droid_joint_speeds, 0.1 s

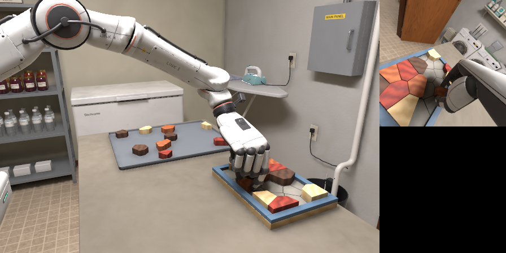R joints -10 55 63 -62 77 80, 794 -4 890, -3 1 -100, 28 -96 -2, 17, tips 20 41 176, 21 95 177, 9 63 92, -14 60 82, -31 59 74. Torso joints 554. Base. Camera 388 -586 1283, 35 88 -32, 93 -38 -2

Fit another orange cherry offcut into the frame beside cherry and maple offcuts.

[0.00, 0.00, 0.00, 0.00, 0.00, 0.00, 0.87, -0.008, -0.057, 0.009, -0.003, 0.063, 0.009, 0.000, 0.000, 0.000, 0.000, 0.000, 0.000, 0.000, 0.000, 0.000, 0.000, 0.000, 0.000, 0.00]
